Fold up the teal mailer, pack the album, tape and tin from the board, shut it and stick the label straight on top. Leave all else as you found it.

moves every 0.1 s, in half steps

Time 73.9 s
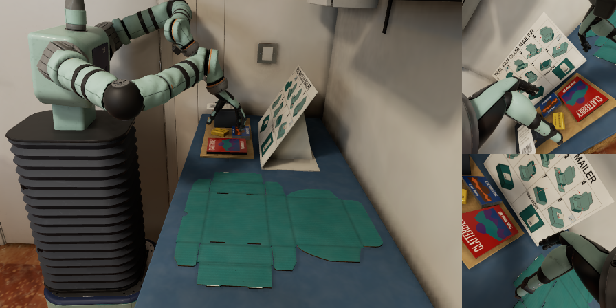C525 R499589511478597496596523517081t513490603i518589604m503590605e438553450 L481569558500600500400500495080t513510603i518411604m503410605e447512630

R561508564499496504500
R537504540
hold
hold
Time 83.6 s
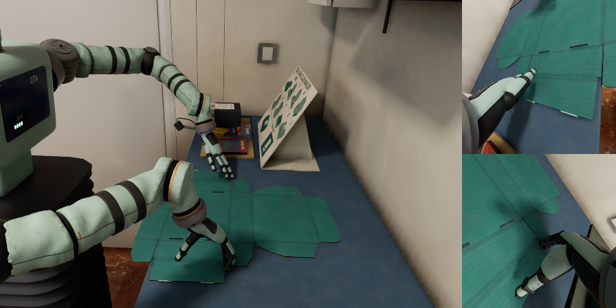C525 R486620392477597498597524508081t513490603i518589604m503590605e422570339 L483622501480597515424475560025t547413563i522380582m504371586e430550561

R445500507 L446500506
R443500506 L446498506
R453500504i500501500 L453500504m501503503
R473500501 L475500503
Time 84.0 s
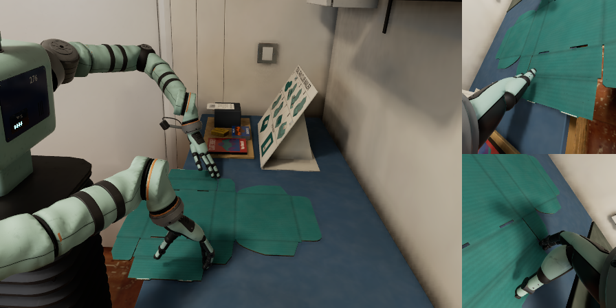C525 R476620393476597498597524508081t513490603i518589604m503589605e417570334 L474622502480597515424475560025t547413563i522380582m504371586e424549566

Rm501499501
L499500501
hold
R499490504500496500500 L499492501
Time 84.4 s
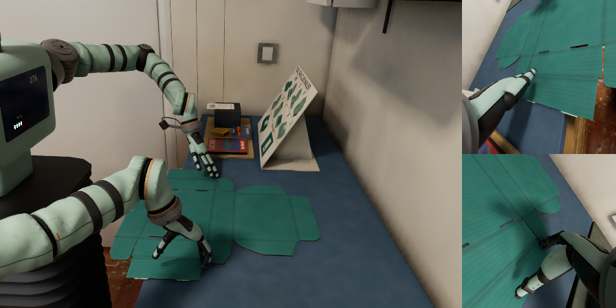C525 R476619393476597498597524508081t513490603i518589604m504589606e417569334 L473622502480597515424475560025t547413563i522380582m504371586e424549566

R494464514497490497500 L503474503m500502503
R490452527496484493500m500501500 L508460506500502500500
R482470544493476487500 L517458506499506499500m499499499
R473492558492470486500 L525464506497510497500m499498497
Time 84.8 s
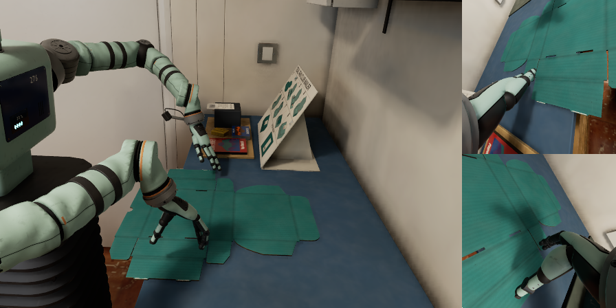C525 R474613401484598490596518521081t513490603i518589604m504589606e419567335 L477615503481597515426476563024t547413563i522380582m504373588e424545567

R473502564490468484500 L531476509497514497500m499498498
R475504562490468484500 L534486509497516497500
R476502561492468486500 L537492506496516496500
R476502561492468486500 L535496504494514494500
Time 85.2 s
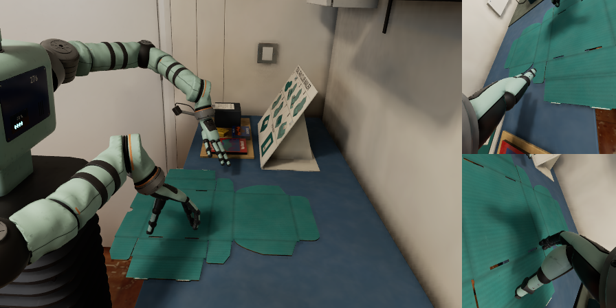C525 R469614414499598481590510543081t513490603i518589604m504589606e423572341 L485613505485598514433479572025t547413563i522380582m503371586e425545565

R476502561492468483500 L534498506496514496500
R477502562492468483500 L533498504496516496500
R477502562492468486500 L534498503496516496500
R479500561492468486500 L534500503496514496500
